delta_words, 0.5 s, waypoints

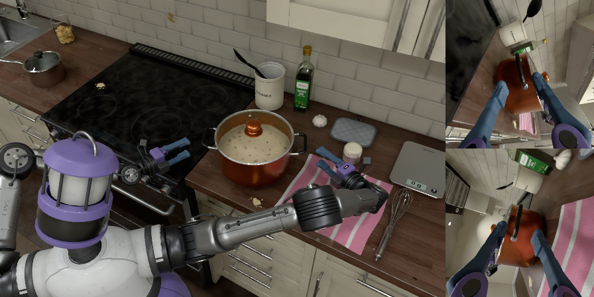R 254 937 845, -52 7 85, 10 99 -2, 46. L -196 935 917, 80 9 59, 12 -99 -2, 46. Camera 1056, -5 72 70, 100 7 0

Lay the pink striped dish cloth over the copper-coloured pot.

R right 81 up 14 away 23 tipnear 4 cw 33 tipleft 9 L left 62 up 35 away 41 tipaway 0
